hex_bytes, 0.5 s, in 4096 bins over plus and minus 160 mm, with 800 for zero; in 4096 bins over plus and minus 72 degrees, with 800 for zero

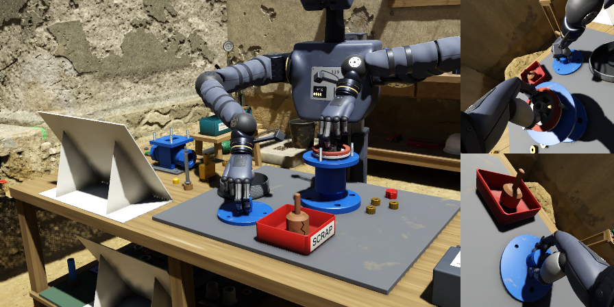R 18 497 1234, 0 100 -1, -20 -1 -98, 30, tips 14 24 124, 23 69 125, 5 70 125, -10 43 56, -22 42 51. L 257 358 1292, 1 100 0, 64 0 77, 17, tips 15 -31 124, 24 -62 125, 7 -64 125, -10 -43 56, -22 -42 51. Camera 536, -1 27 96, 100 5 0

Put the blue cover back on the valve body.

8008017E0800800800D6E8137FF80B80080080080780980C80080080080080080080F7FB862800800800F9780081A8087FD7F28057FD7EF807800800800800800800
